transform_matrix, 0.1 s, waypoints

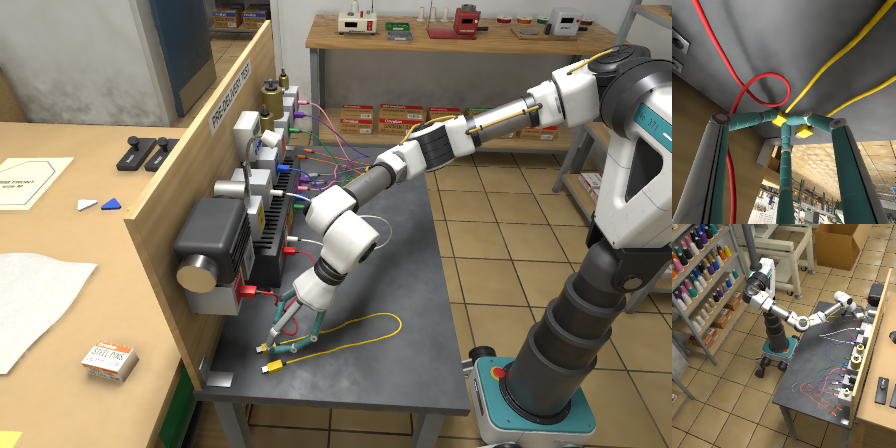R 704 156 13, 53 23 -82, -40 92 0, 10, tips 0 -16 199, 3 8 196, -5 7 197. Base. Camera 561 629 740, 3 -77 -64, -100 -4 1
matrix: -0.750 -0.402 0.525 0.704 -0.328 0.916 0.232 0.156 -0.574 0.001 -0.819 0.013; gripper: 0.010; thumb: 0.000 -0.016 0.199; index: 0.003 0.008 0.196; middle: -0.005 0.007 0.197
base: 0.000 0.000 0.000

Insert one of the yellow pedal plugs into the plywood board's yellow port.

matrix: -0.752 -0.401 0.523 0.681 -0.328 0.916 0.230 0.180 -0.571 0.002 -0.821 0.042; gripper: 0.006; thumb: 0.000 0.002 0.193; index: -0.009 -0.005 0.189; middle: 0.010 -0.007 0.189
